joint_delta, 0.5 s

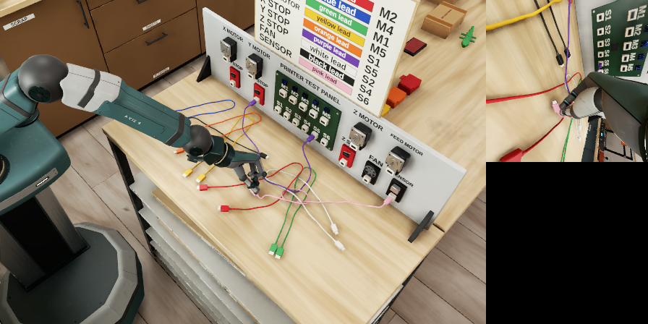R joints -49 47 84 2 -54, 543 524 25, 59 -7 -81, 2 100 -8, 0, tips 10 42 125, 17 50 125, 6 44 72. Torso joints 610. Base. Camera 1023 33 1009, -45 42 -78, 69 73 -1

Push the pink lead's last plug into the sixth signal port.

R497512487500503500t506509497i502492497m500500495 B500500500
